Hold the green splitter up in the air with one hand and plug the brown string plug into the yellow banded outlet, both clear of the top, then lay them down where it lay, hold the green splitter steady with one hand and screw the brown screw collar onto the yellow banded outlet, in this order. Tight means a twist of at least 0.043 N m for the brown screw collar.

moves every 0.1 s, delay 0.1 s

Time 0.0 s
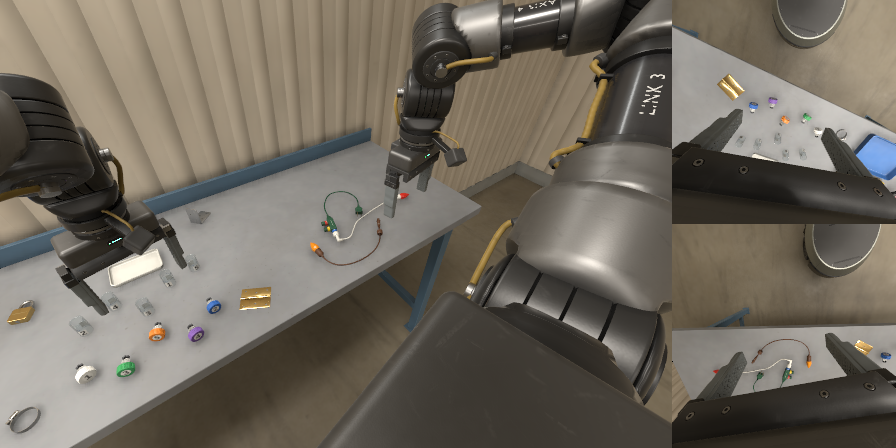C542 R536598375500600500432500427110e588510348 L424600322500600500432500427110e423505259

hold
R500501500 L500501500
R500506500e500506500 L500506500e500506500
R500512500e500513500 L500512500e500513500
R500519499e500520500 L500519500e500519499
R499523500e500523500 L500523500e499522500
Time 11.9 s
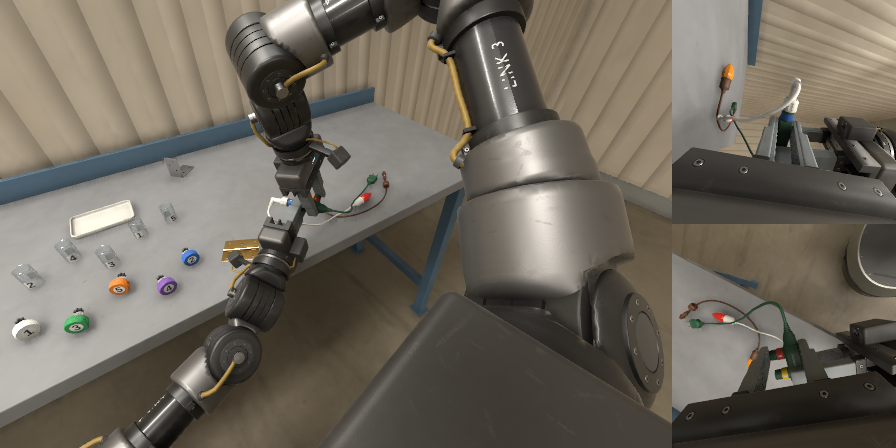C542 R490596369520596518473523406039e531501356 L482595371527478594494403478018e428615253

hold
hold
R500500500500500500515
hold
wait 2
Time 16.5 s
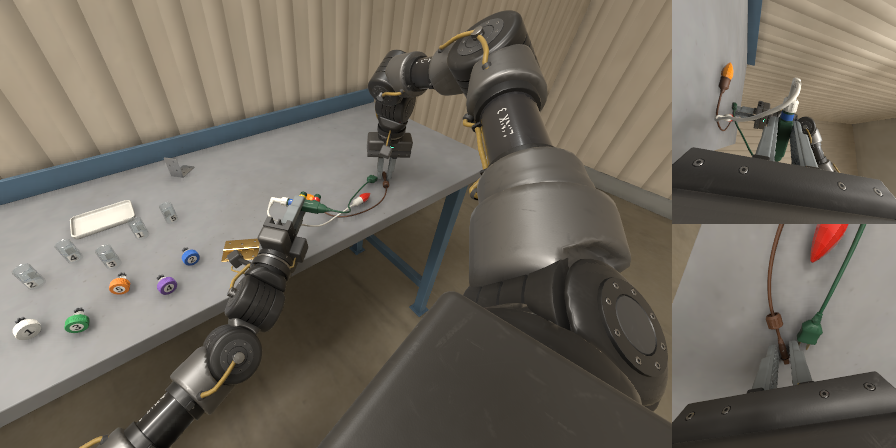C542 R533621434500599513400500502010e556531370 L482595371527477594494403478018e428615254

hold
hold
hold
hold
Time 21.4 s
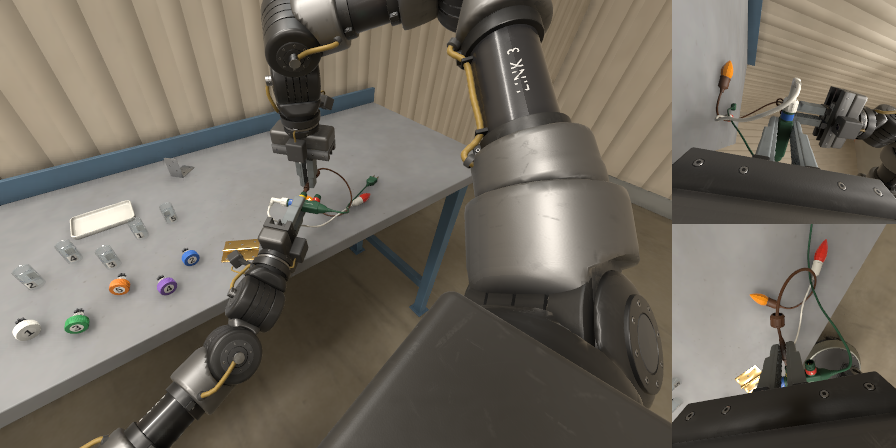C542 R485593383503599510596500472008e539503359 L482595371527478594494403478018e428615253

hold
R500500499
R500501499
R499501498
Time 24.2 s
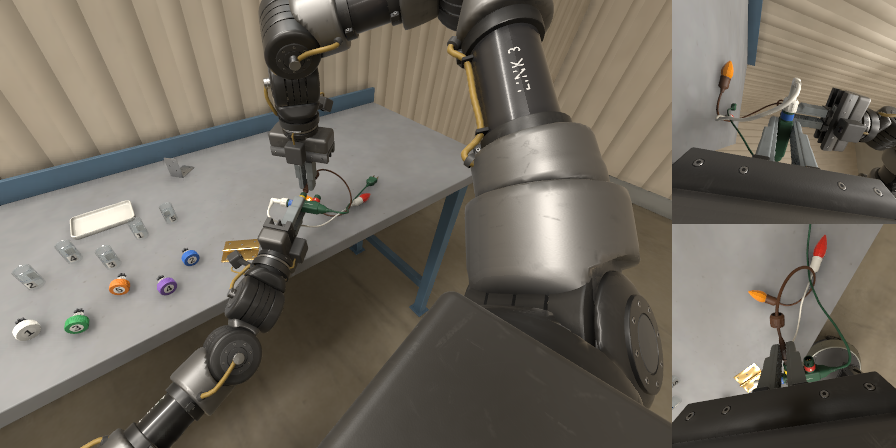C542 R484593381503599511596500472008e539503358 L482595370527478594494403478018e428615253

hold
hold
hold
R499501495
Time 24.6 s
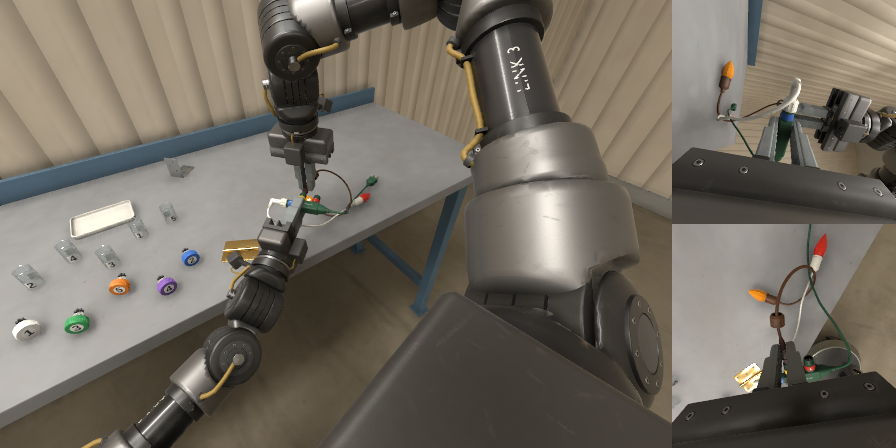C542 R484593381503599511596500472008e539503358 L482595370527478594494403478018e428615253

R498502492
R497502490
R497502490
R497502489
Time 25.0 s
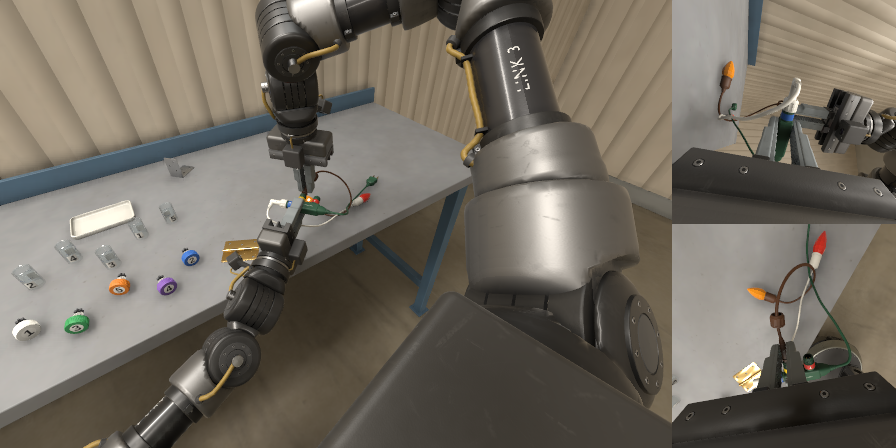C542 R484594379503599512596500472008e538503358 L482595370527478594494403478018e427615253

R497502489
R497502491
R497502491
hold
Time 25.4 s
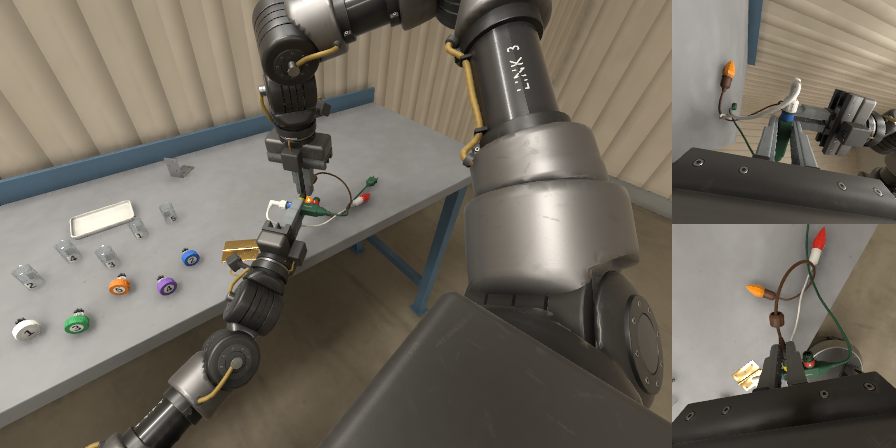C542 R483594378503599512596500472008e538503358 L482596369527477594494403478018e427616252

hold
R499500497
R500499500
R501499503
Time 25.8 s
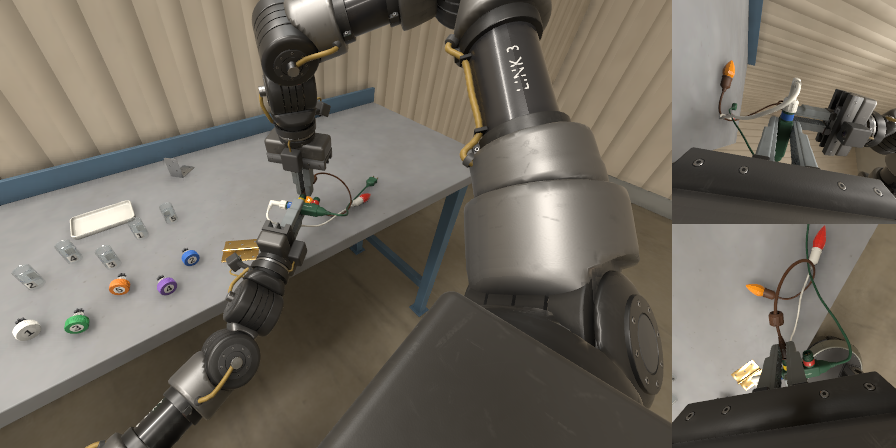C542 R483594378503599512596500472008e538503358 L482595369527478594494403478018e427616252

R501499504
R501499503
R501499502
hold
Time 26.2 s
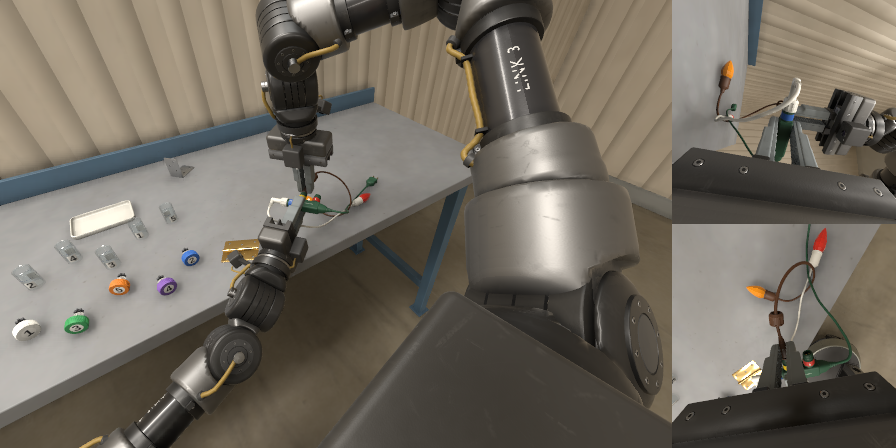C542 R484594379503599510596500472008e538503358 L482595371527478594494402479018e428615253

hold
R500500501
R500500501500500500538
hold
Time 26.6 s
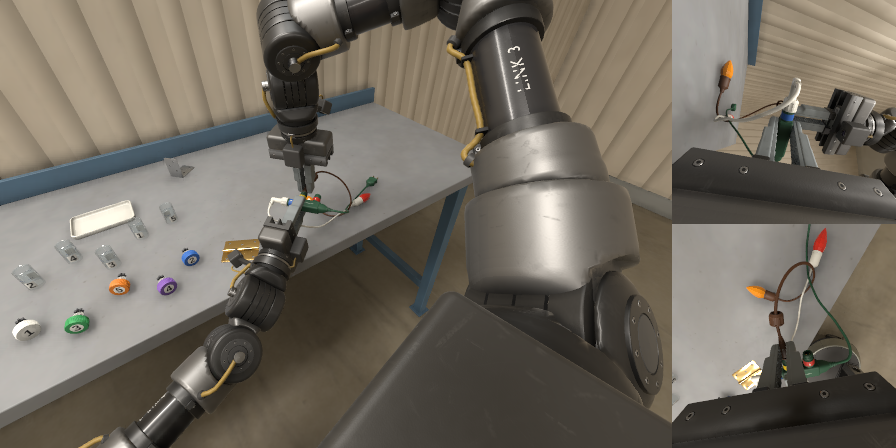C542 R484594379503599510596500473008e539503358 L482595371527478594494402479018e428615254

hold
hold
hold
hold
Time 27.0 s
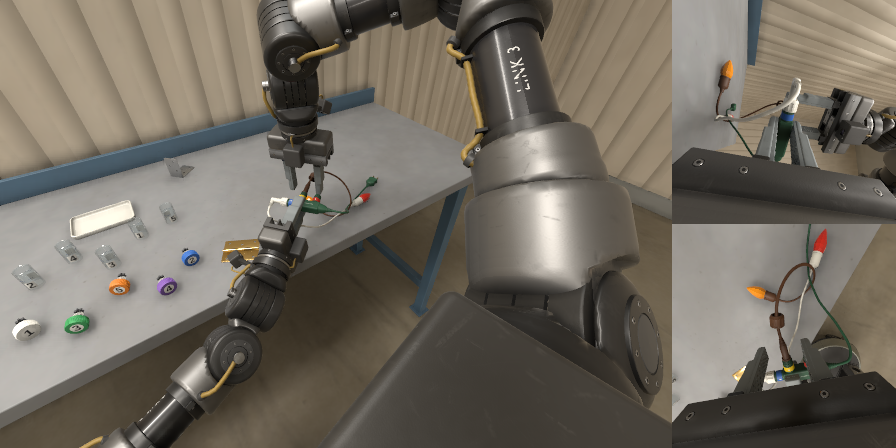C542 R484594380503599510596500473046e539503358 L482595371527478594494403478018e428615253

R501500503502502500500
R504499510504505499500
R506499517506508497500
R508499522507510497500
R507500522508511497500
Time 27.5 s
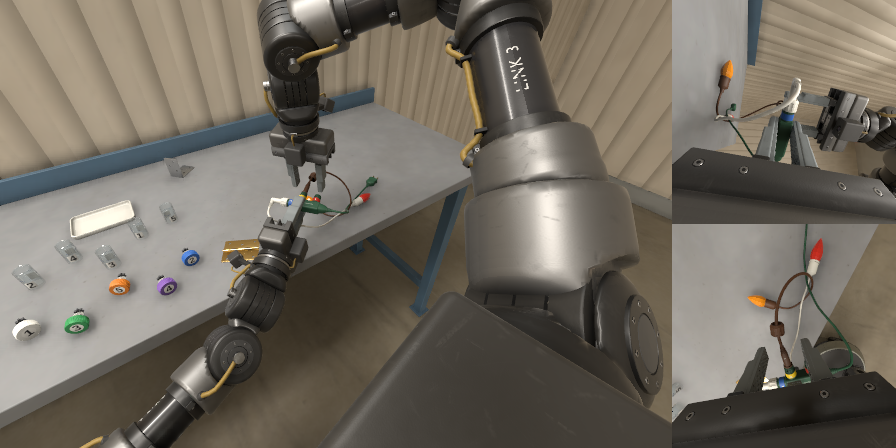C542 R485594383505599514594500467046e538503358 L482595371527478594494403478018e428615253

R507500519507510497500
R505500513505507498500
R503499507
R501499502501501499460
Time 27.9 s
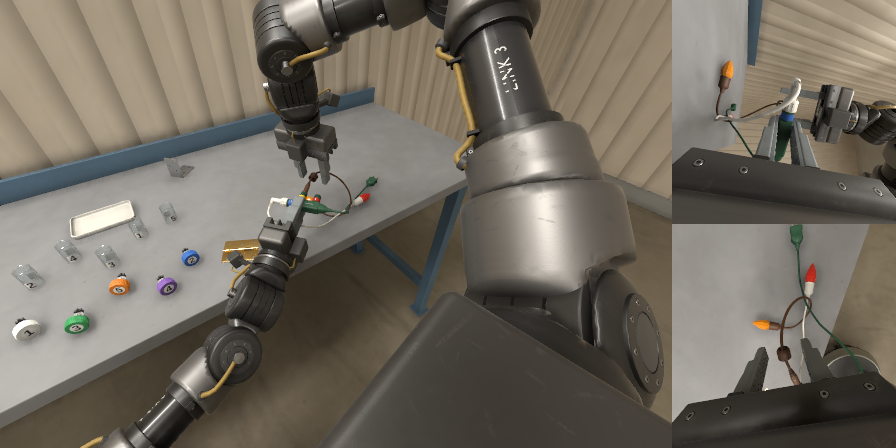C542 R488594391511597522589500455046e534503358 L482595371527478594494403478018e428615253

R500500500500500500460
R500500499500500500460e501503502
R500500500500500500468
hold
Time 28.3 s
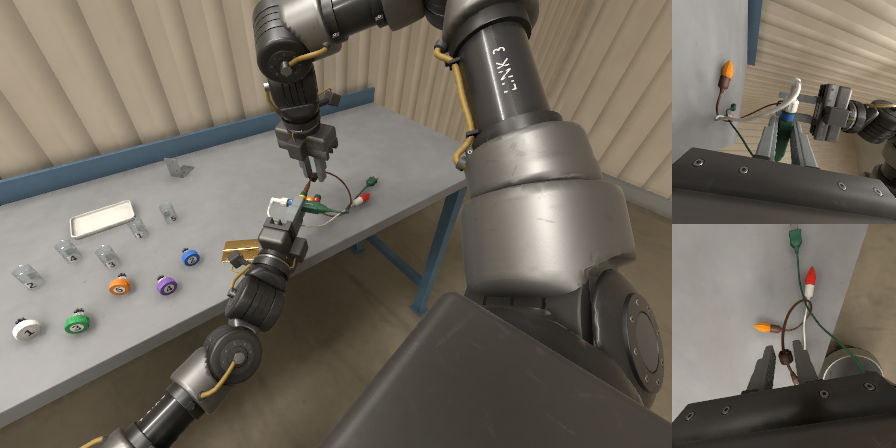C542 R488594391511597522589500454018e534503358 L482595371527478594494403478018e428615253

hold
hold
hold
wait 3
R499499497500496500500
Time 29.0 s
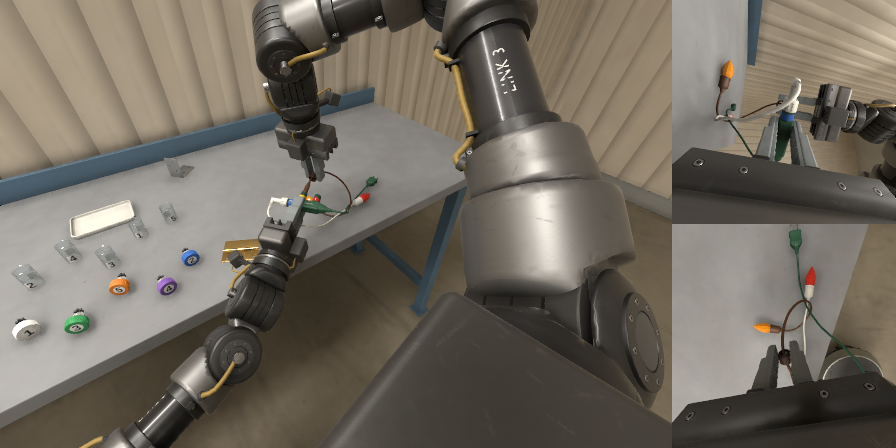C542 R488594391511597522589500454017e534503358 L482595371527478594494403478018e428615253

R498499495499493500500
R497498493499491501500
R497498493498492501500
R497498493498492501500
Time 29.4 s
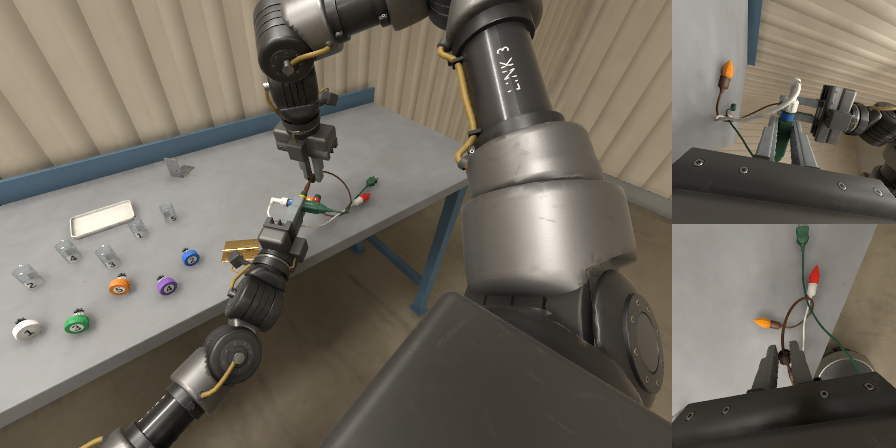C542 R487593390509597522593500462017e535503358 L482595371527478594494403478018e428615253

R497499493498492500500
R497500491499493500500
R497501490499496500500
R497502488
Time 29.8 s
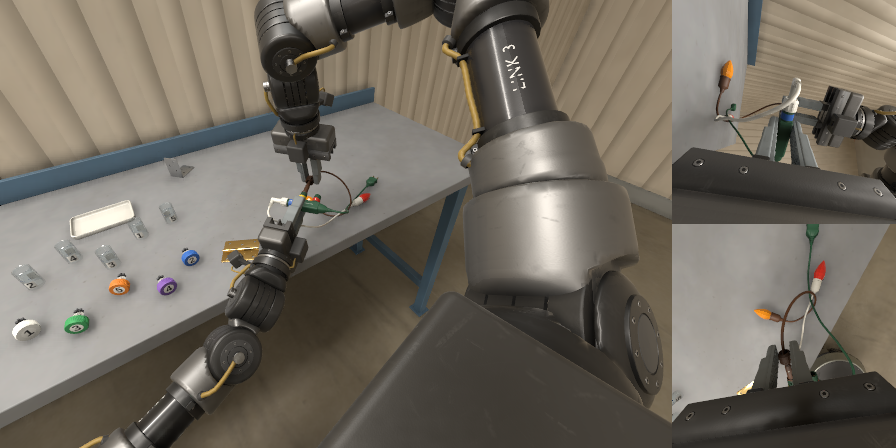C542 R486593387506598521596500472017e537502358 L482595371527478594494403478018e428615253

R496502488
R496503487
R496503488
R497503488
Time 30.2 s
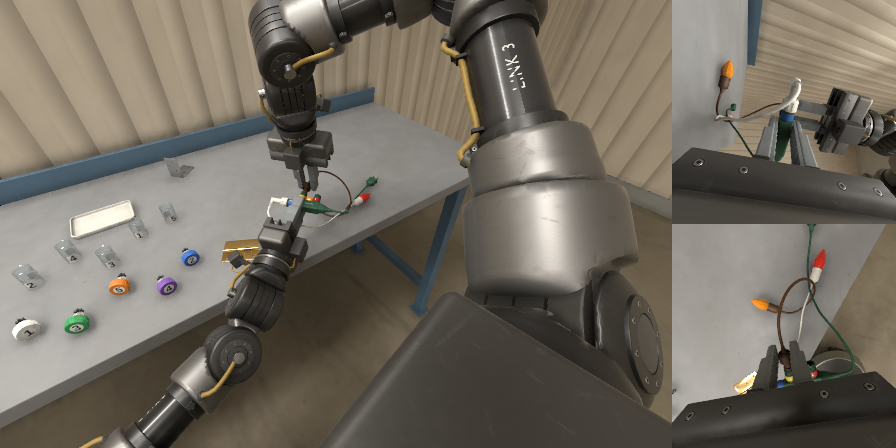C542 R485594382506598520596500472017e536502357 L482595371527478594494403478018e428615253

R497502489
R498501493
hold
hold
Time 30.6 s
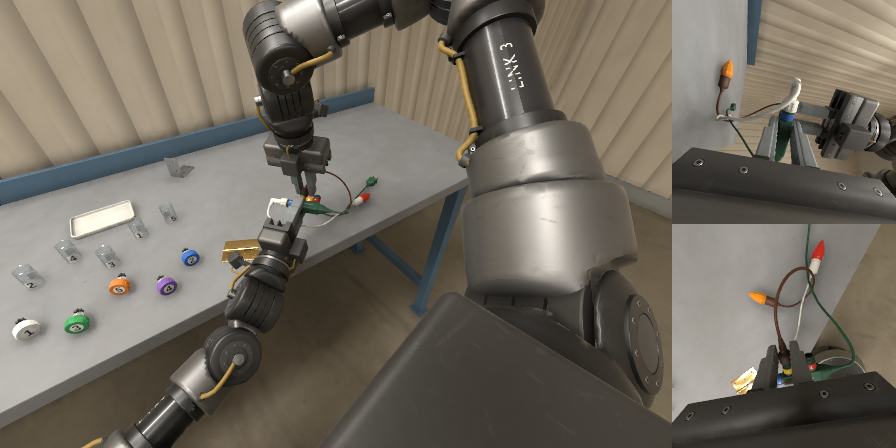C542 R484595379506598521596500472017e535501357 L482595370527477594494403478018e428615253

hold
R500500498500499501510
R500500498500499501508
hold
hold
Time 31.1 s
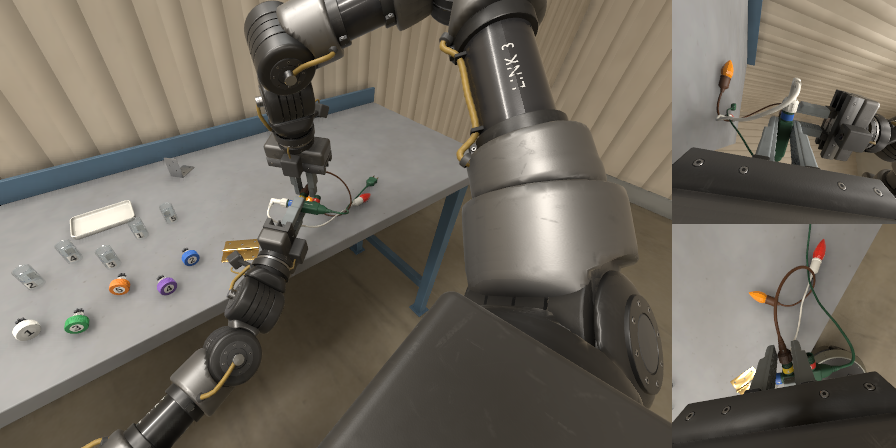C542 R484595379505598521596500473027e536501357 L482595370527477594494403478018e428615253

R499495499
R497486499
R497478498500503500529
R497475496500508501500
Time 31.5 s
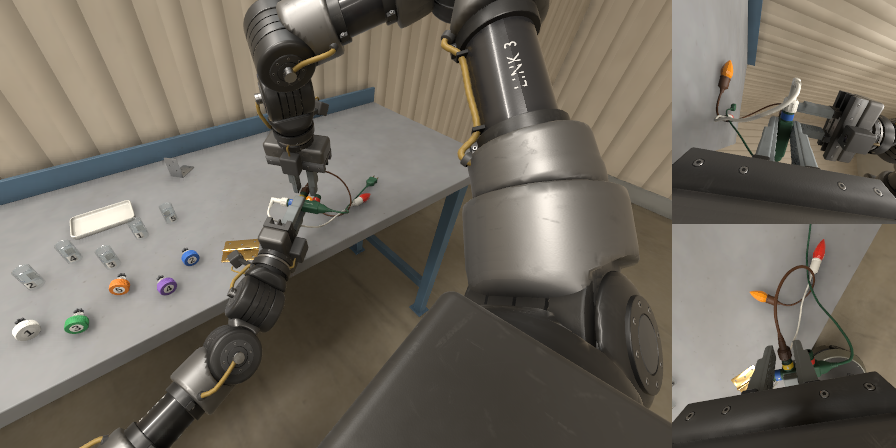C542 R483593378505598521596501473025e536500356 L482595371527478594494403478018e428615253

R499480494500518502500
R502490492501531505500e501499499
R504499490502541506500e502504503
R505502489503546507500
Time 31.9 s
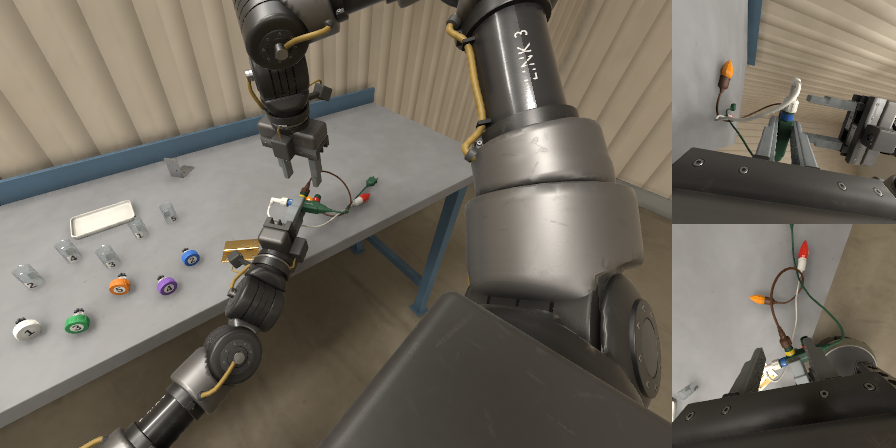C542 R483585376507598520587504452054e536497354 L482595371527477594494403478018e428615254

R506502489503547506500
R506502489505548506500
R506502489505547504500
R506502490506546503500
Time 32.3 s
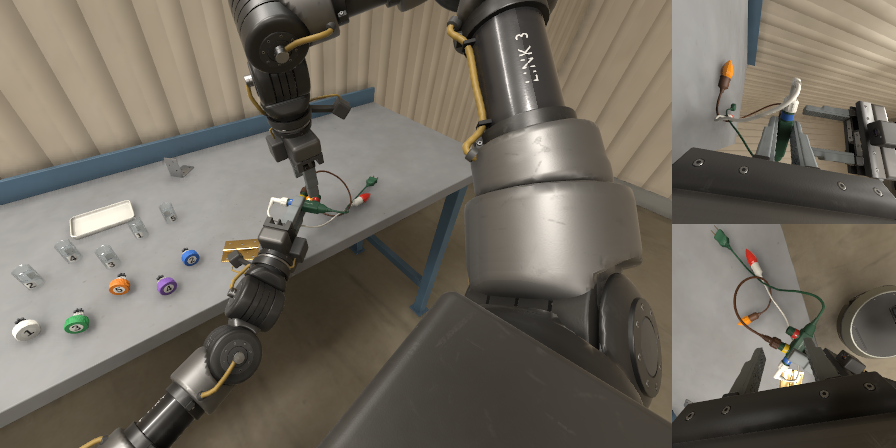C542 R485586372510598519541513410054e536498354 L482595371527478594494403478018e428615253

R505502491506541502500e489494494
R504503492505534502500
R504507495504524501500
R505514499502515501500
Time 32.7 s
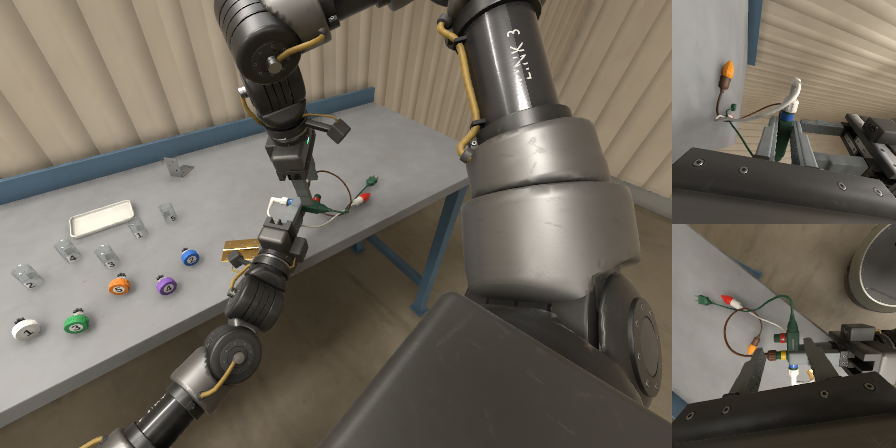C542 R487587369518597519487522403054e532496353 L482595371527478594494403478018e428615253

R505519502
R505520503500502500500
R504514502
R501507501
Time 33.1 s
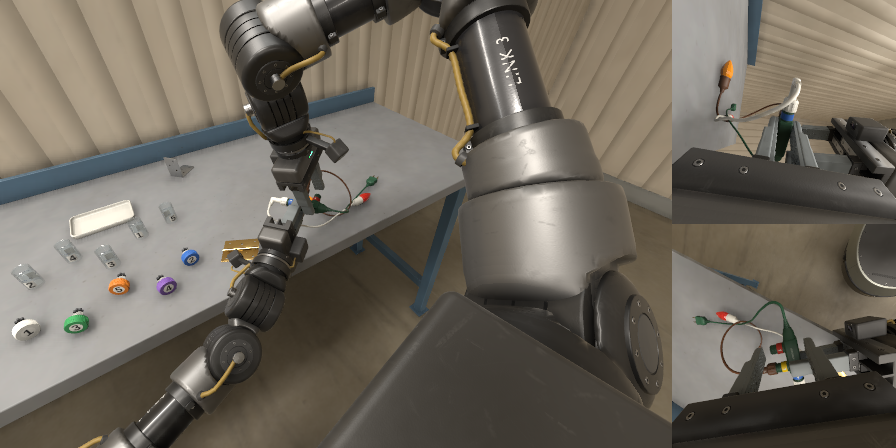C542 R489593369519596518473523406054e531499355 L482595371527478594494403478018e428615253

R500501500500500500460
R500500500500500500460
R500499500500500500460
hold
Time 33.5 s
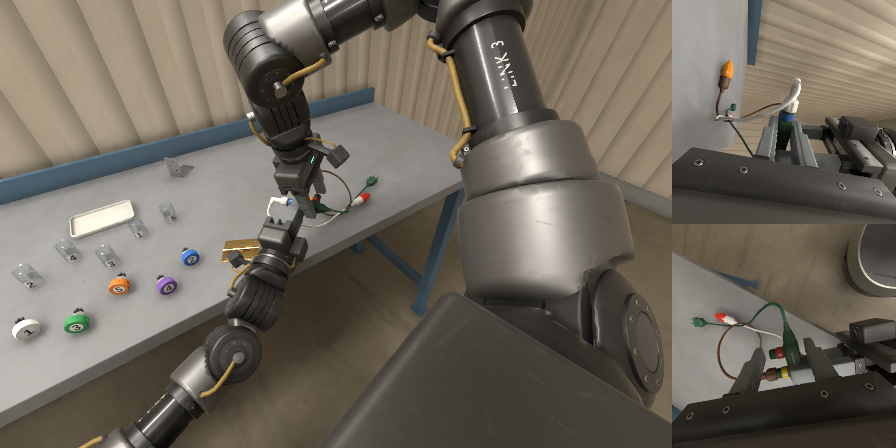C542 R490595369520596518473523407054e530500356 L482595371527478594494403478018e428615253

R500500500500500500460
hold
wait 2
L500500499500500500527
R500499499
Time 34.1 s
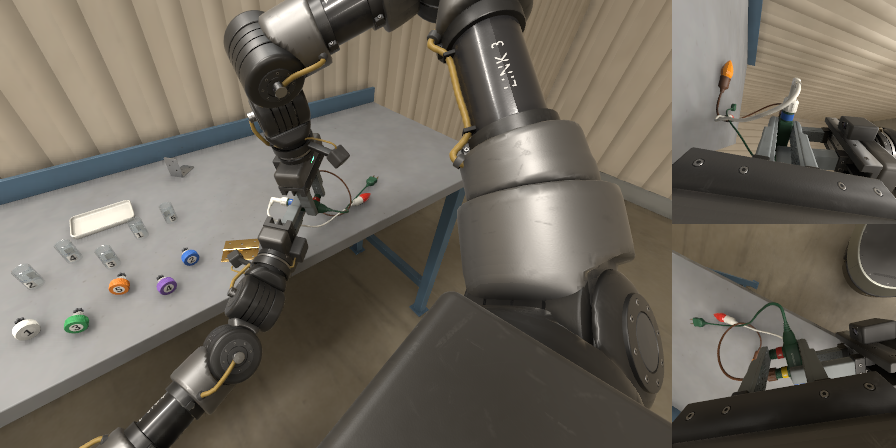C542 R490595369520596518473523406039e531501356 L482595371527478594494403478018e428615253

hold
hold
hold
hold
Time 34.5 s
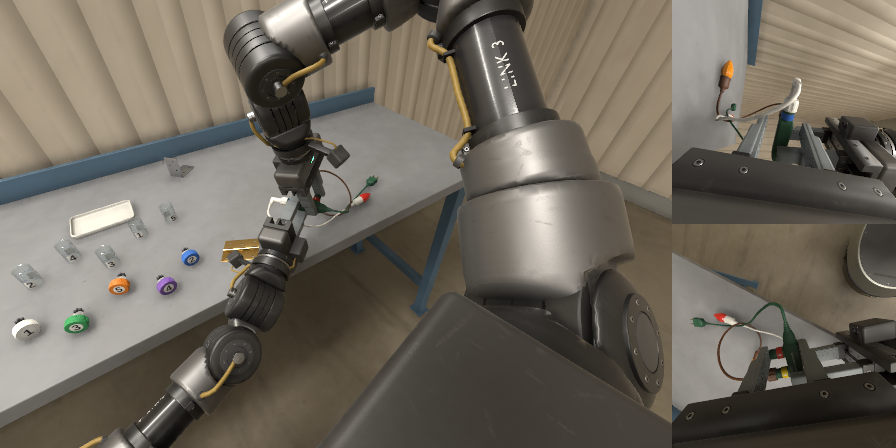C542 R490595369520596518473523407039e531500356 L482595371527478594494403478045e428615253

R501499505
R504497513
R507494524500499500500
R509492533
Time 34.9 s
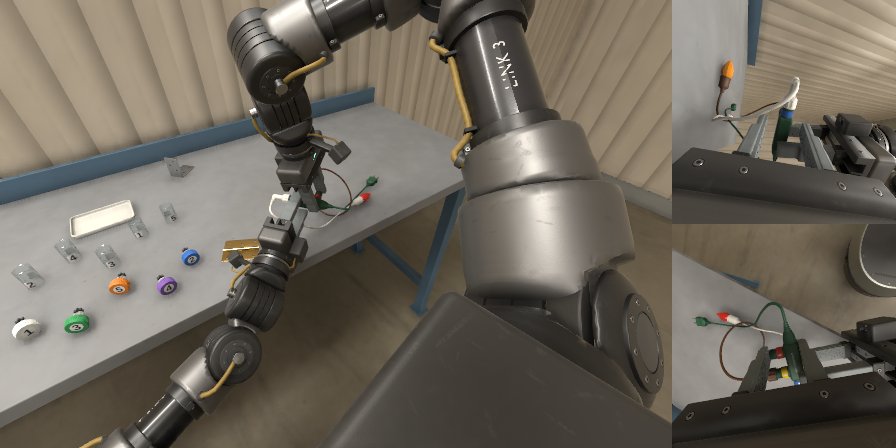C542 R491595373520596518473523406039e531501356 L482595371527478594494403478045e428615253

R509493539500492500500
R507497540499482500500
R503501538498472500500e513509507
R500504535497465500500
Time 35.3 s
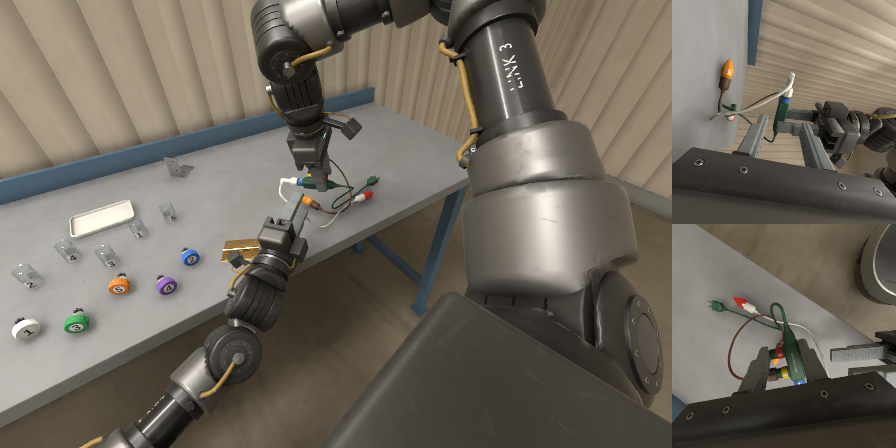C542 R493593387517597519489521403039e535502357 L482595371527478594494403478045e428615253

R498506533496462500500
R498507532496460500500
R498507532497460499500
R498507531497460498500 L500499500
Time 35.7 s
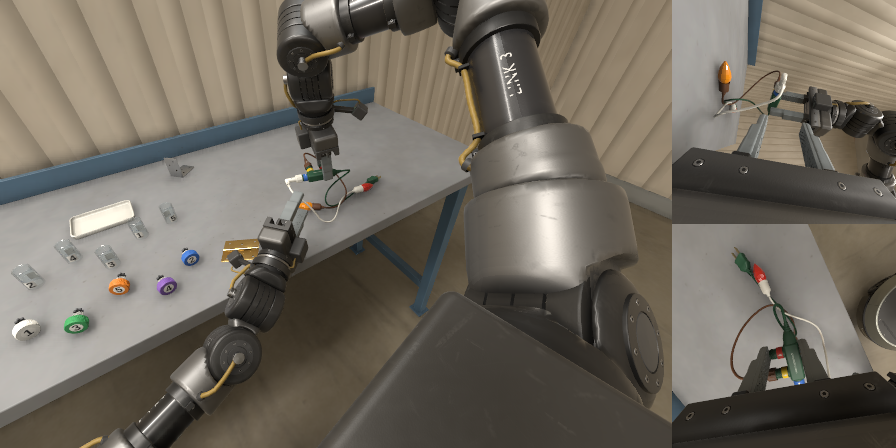C542 R493595401507598519538515409039e539505360 L482595371527478594494403478045e428615253

R498507531497460498500
R498506531497460497500
R499507531498460497500
R499506531499460497500
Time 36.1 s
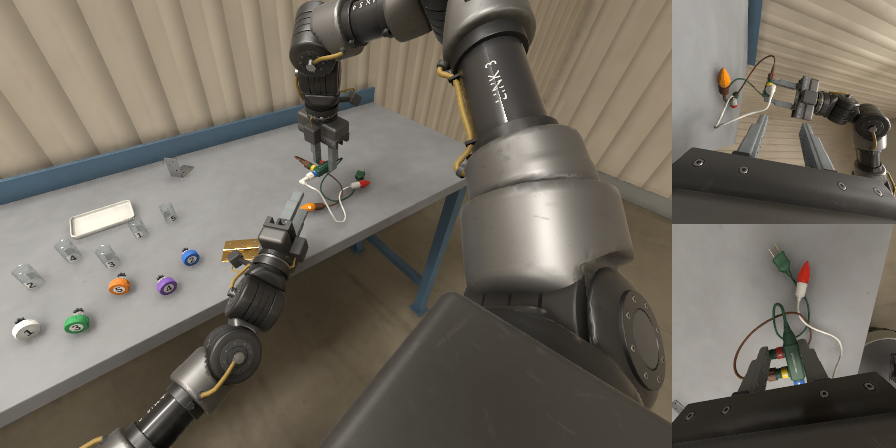C542 R492598413500599517581510442039e537508361 L482595371527478594494403478045e428615253

R500507531499460497500
R500506532500460496500
R500507531500461496500
R499507530501462496500
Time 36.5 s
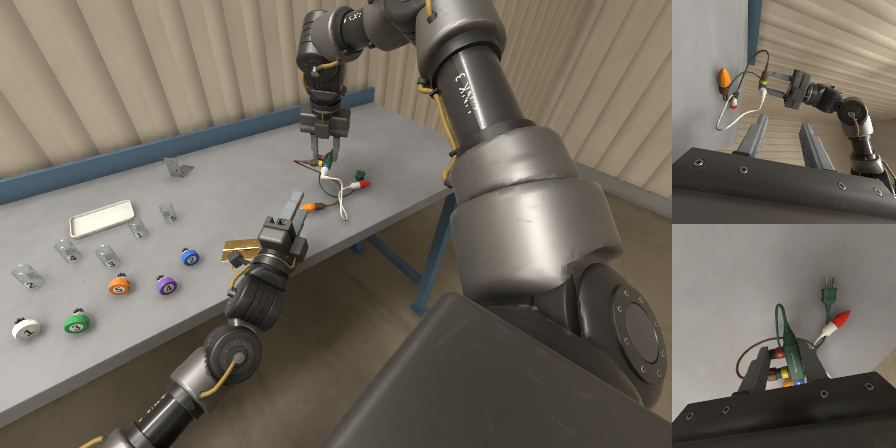C542 R492601425497599514600504492039e530512363 L482595371527478594494403478045e428615253

R499511524501469497500
R500518516501479498500
R500523508501489499500
R500522503
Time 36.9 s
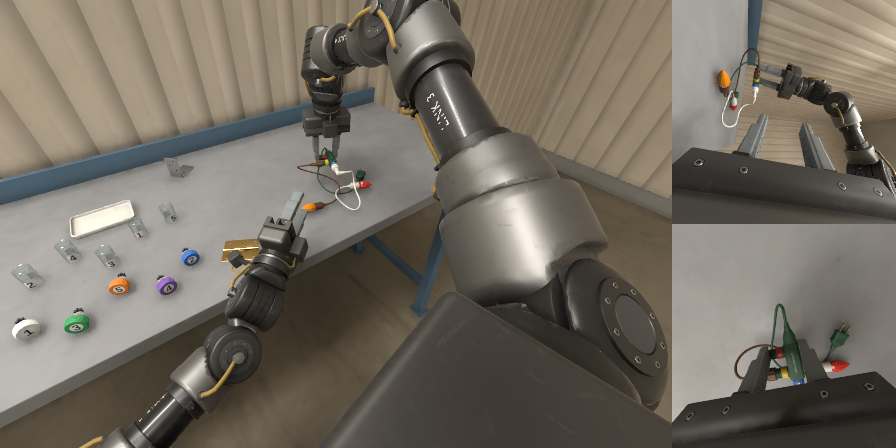C542 R492607434496599513596500529039e522519365 L482595371527478594494403478045e428615253

R500515501
R500507499
hold
hold
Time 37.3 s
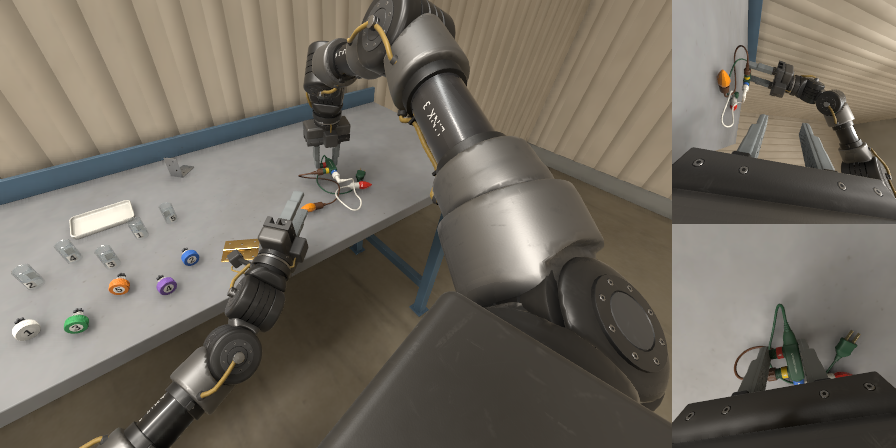C542 R492612434495599514595500531039e522523366 L482595371527478594494403478045e428615253

hold
R492502500499500500500e494509502
R485505501e489518504
R484510500e489520504
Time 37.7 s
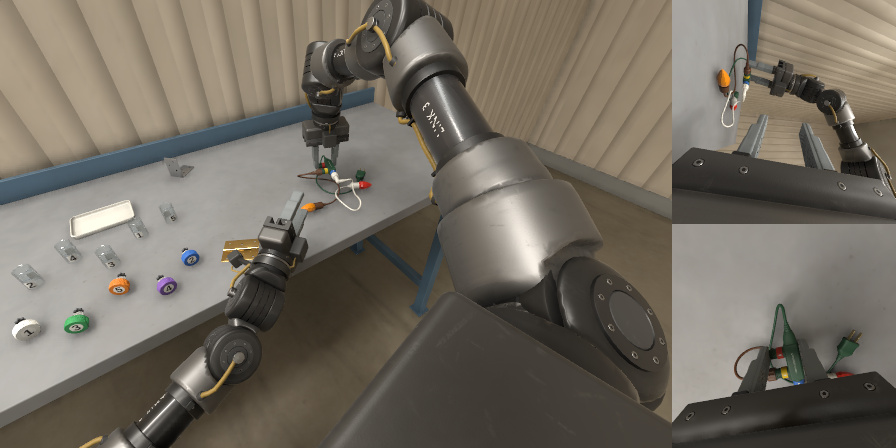C542 R490612434495599513595501531039e522524367 L482595371527478594494403478045e428615254

R491514500
R497515499
R500514498e500503501
R501510498e501499500
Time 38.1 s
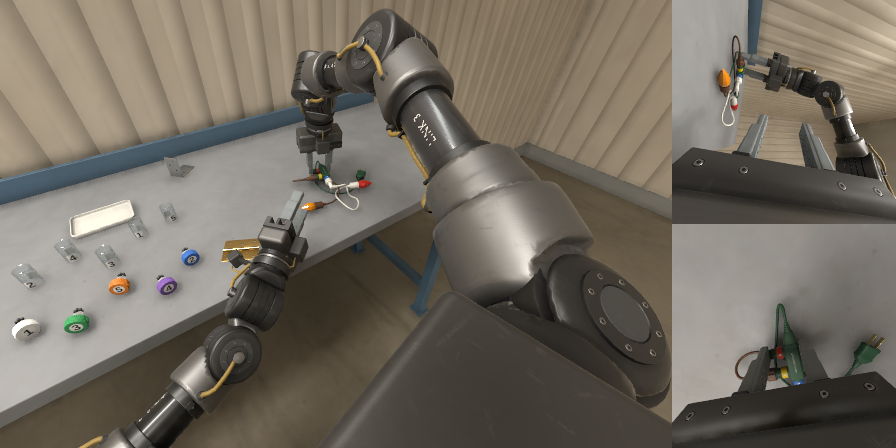C542 R487617434495599513595501531039e519530368 L482595371527478594494403478045e428615253

R500504499
hold
R500500500
hold
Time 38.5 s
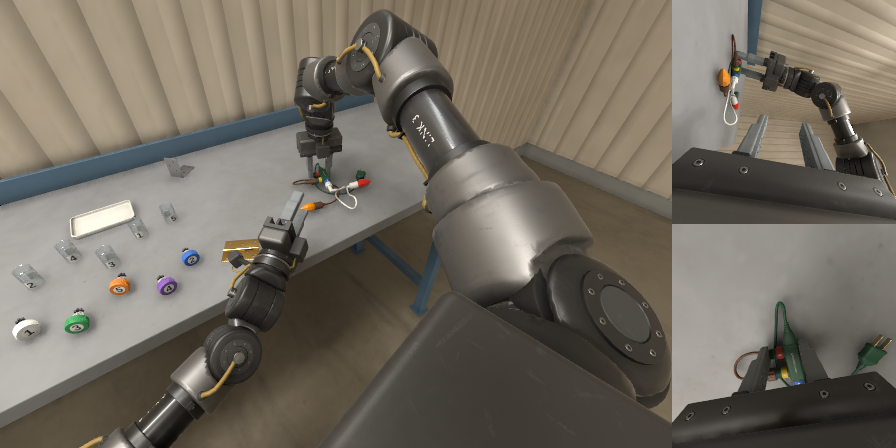C542 R487619434495599513595501530039e519530368 L482595371527478594494403478045e428615253

R500500500500500500511
hold
hold
R500500500
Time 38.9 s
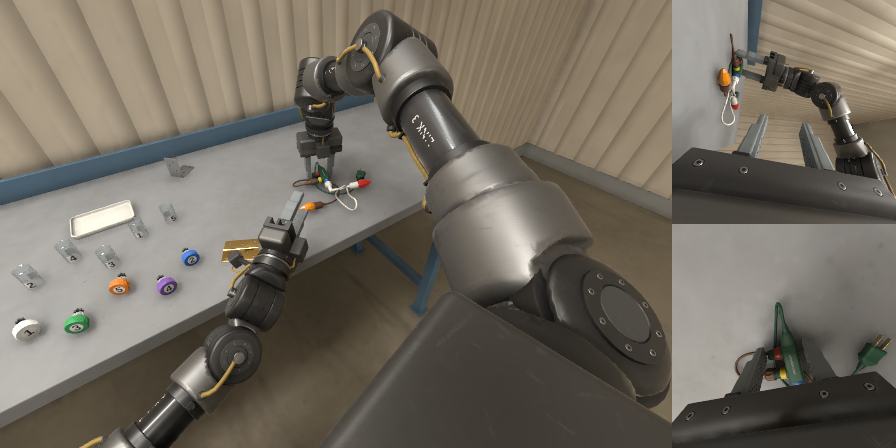C542 R487619434495599513595501530050e518530368 L482595371527478594494403478045e428615253

hold
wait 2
R500501499
R500502499500500500460
R499502499500500500460
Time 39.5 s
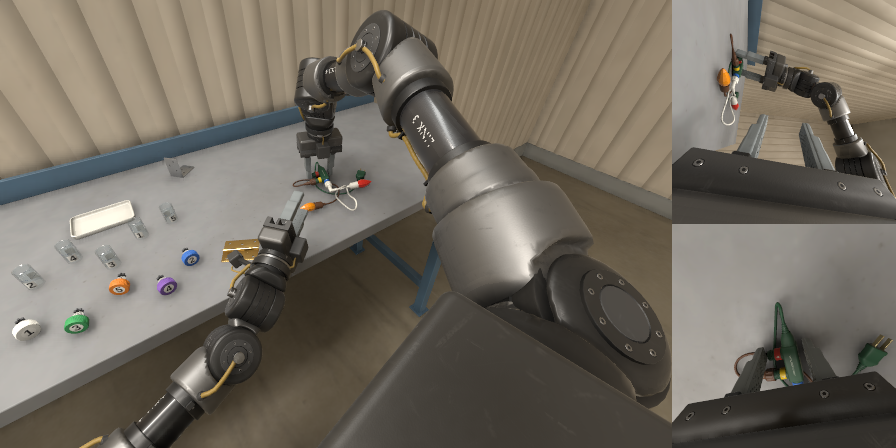C542 R487620434495599513595500531050e519530368 L482595371527478594494403478045e428615253

R499501499500500500460
R500500499501500501460
R500499499501500501490
R500499500500500500490
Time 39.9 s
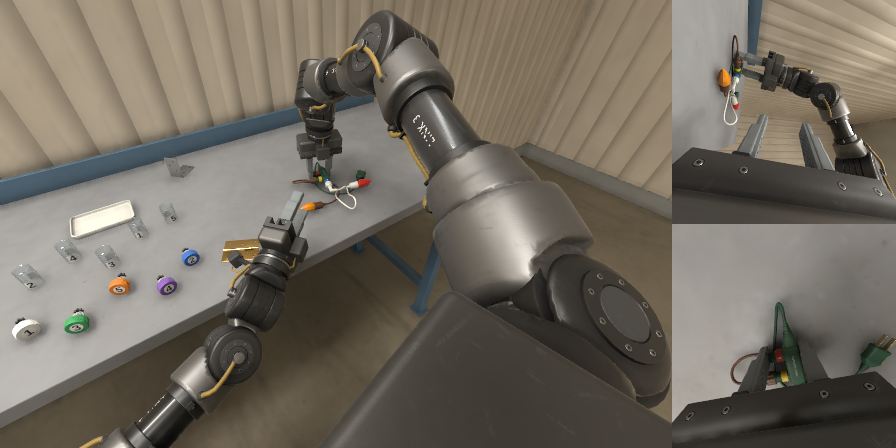C542 R487620434495599513595501530039e519530368 L482595371527478594494403478045e428615253

R500500500500500500490
hold
R500500500500500500500
hold
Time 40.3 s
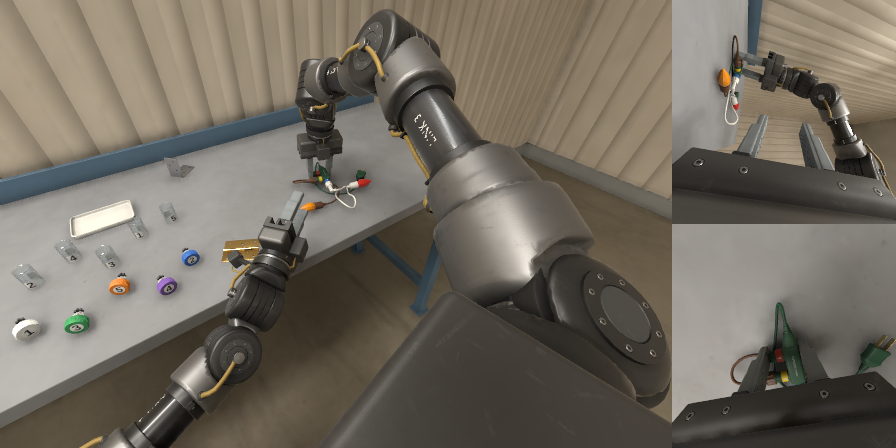C542 R487620434495599513595501530039e520530368 L482595371527478594494403478045e428615253

hold
hold
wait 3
R499490497
R500480493
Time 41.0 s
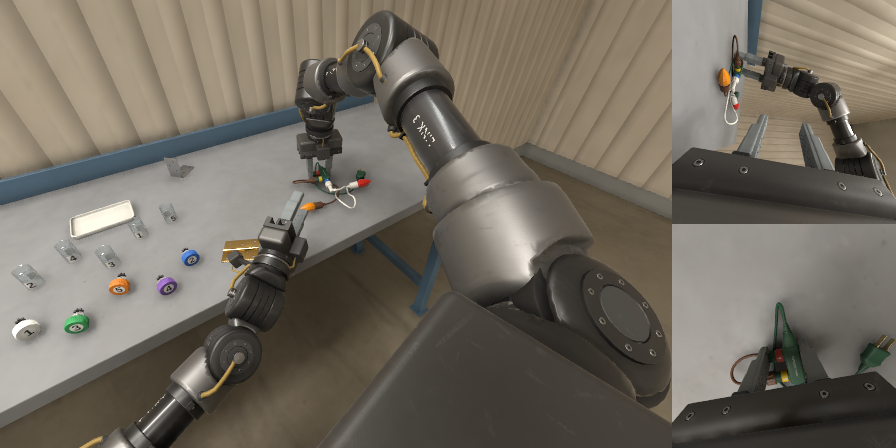C542 R487620434495599513595501530039e519530368 L482595371527478594494403478045e428615253

R501467487500501500500
R503461483499503500500
R502461480499508500500
R503469478499516501500
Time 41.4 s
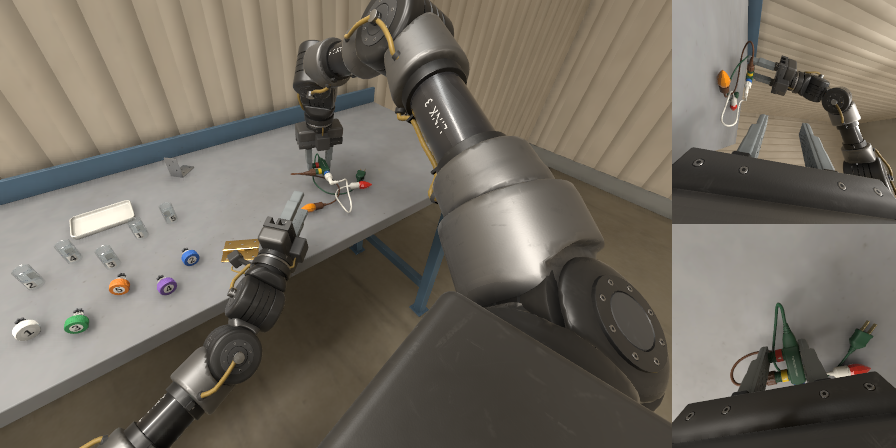C542 R487610430495599513596501529039e522521365 L482595371527478594494403478045e428615253

R503480478499525502500e519484495
R504489478499531503500
R504494478499534503500
R503494478500535503500
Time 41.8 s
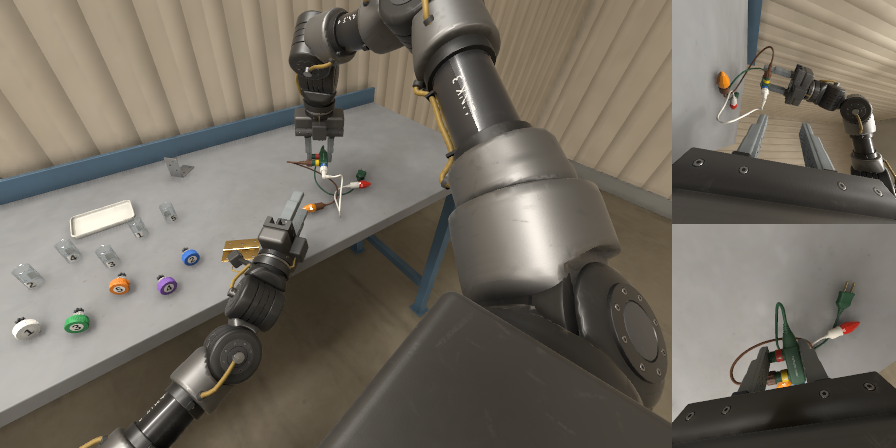C542 R488601422496599514600504499039e530513363 L482595371527478594494403478045e428615254

R502493478501536503500
R503494477501536503500
R504494478501535504500
R504495478501535504500
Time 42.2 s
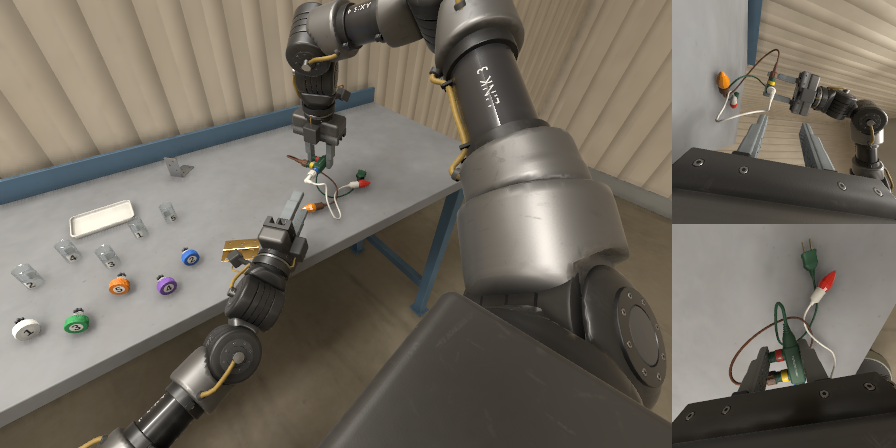C542 R490598413499599516588509453039e536511363 L482595371527478594494403478045e428615253

R504494478502536503500
R504494478502536502500
R503494478503535502500
R503494478503535502500
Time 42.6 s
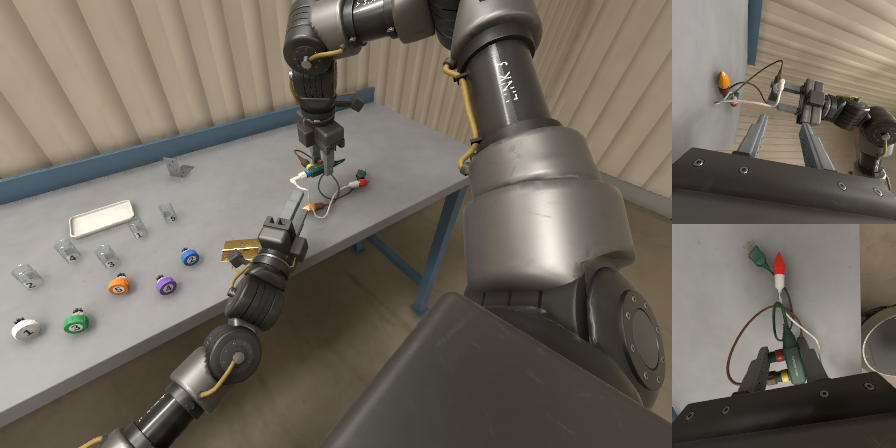C542 R491596404503598519555514418039e540509362 L482595371527478594494403478045e428615253

R504494479503533501500
R504494481502531501500
R504495481502530500500e493491495
R503496481502528500500e492490494
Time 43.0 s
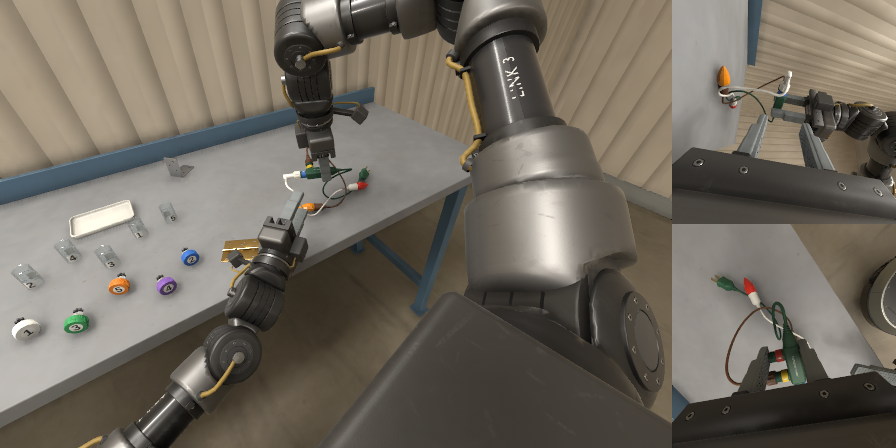C542 R493594396510597520513519403039e540507361 L482595371527478594494403478045e428615253

R501497479503524500500e493492495
R499499476502519500500
R497502472501513500500
R494505470500508500500
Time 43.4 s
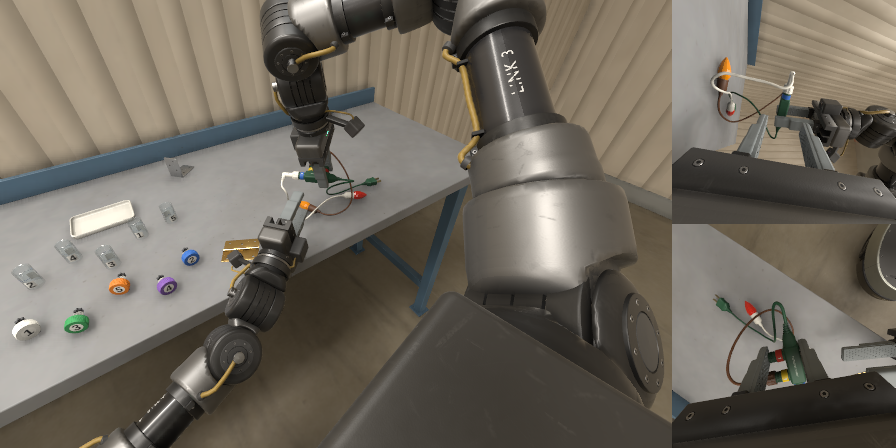C542 R494593388516597519481522404039e537504359 L482595371527478594494403478045e428615253

R492506468500504500500
R490507467
R491506471
R493505478 L500500500500500500460
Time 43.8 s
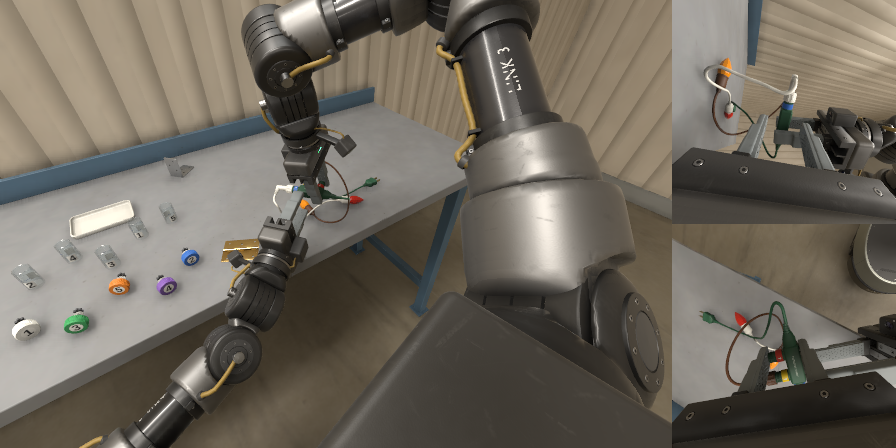C542 R491595376518597519473523406039e534503358 L482595371527478594494403478045e428615253

R497503487 L500500500500500500460
R499501495 L500500500500500500460
L500500500500500500469
hold
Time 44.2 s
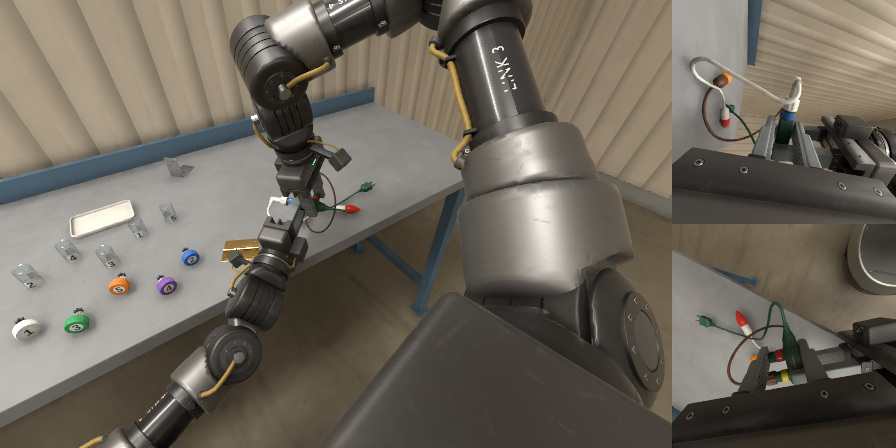C542 R489597370518597518473523406039e532503358 L482594371527477594494403478019e428615253

hold
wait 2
R500499500500500500515
hold
hold
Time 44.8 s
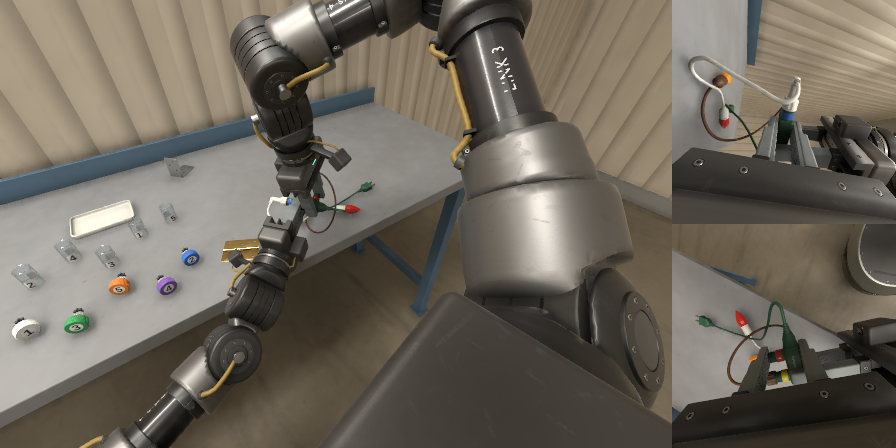C542 R489597370518597518474522406039e532503358 L482595371527477594494403478018e428615253

hold
L500499499
hold
R499494498
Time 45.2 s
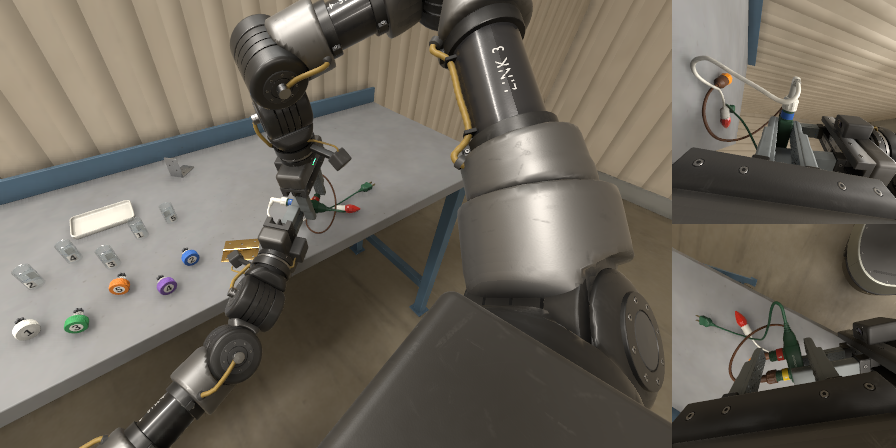C542 R489597370518597518473522406054e532503358 L482595371527478594494403479018e428615253

R497484496
R495476496500496500488
R494473497499489500500
R493478501496476498500e506491494
